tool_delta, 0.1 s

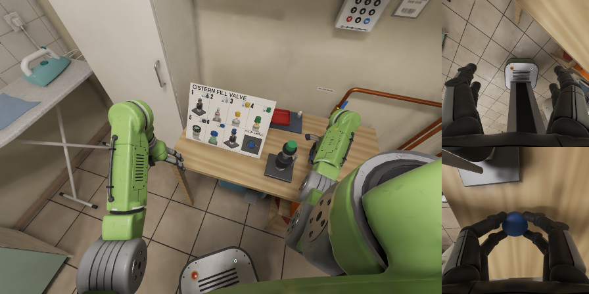R 436 747 447, -1 100 -1, 38 2 92, 24, tips 19 -21 145, 18 19 145, -18 21 145, -18 -22 146. L -208 572 302, 0 100 0, 96 0 29, 126, tips 18 74 147, 18 -74 147, -18 -74 147, -18 74 147. Base. Camera 839, 0 82 57, 100 0 0

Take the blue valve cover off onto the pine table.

R497502544498499518485t499514495i500477491m500475490r500526489 L500500500 B500500500
